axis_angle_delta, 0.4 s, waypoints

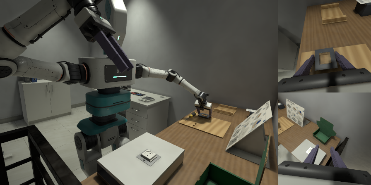R 472 -244 1276, 55 32 -77, 50 -87 0, 50. L 417 790 836, -1 64 -76, 100 2 0, 88. Base. Camera 784 -521 1296, -66 72 -23, 73 68 4

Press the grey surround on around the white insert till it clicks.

right position: 0.0 0.0 0.0
left position: 0.8 -1.1 2.9; rotation: 0.03 0.02 -1.00 2.8; gripper: 7.8
base: 0.0 0.0 0.0
